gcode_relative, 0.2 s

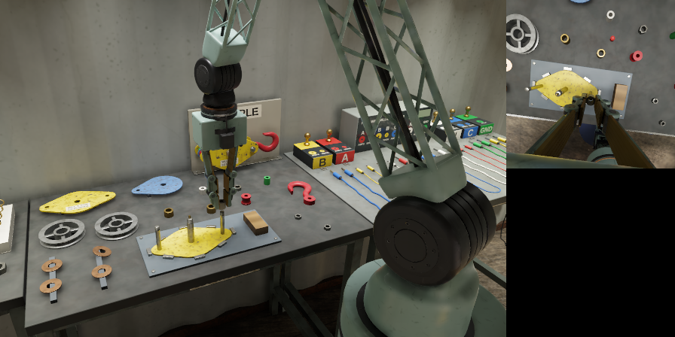R 190 -540 129, 0 0 -100, -100 0 0, 21. Camera 520 376 694, -38 -82 -44, -91 42 1

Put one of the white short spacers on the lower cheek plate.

G91 G1 X-0.4 Y1.5 Z-8.4 A0.0 B0.0 C0.0 S10.4
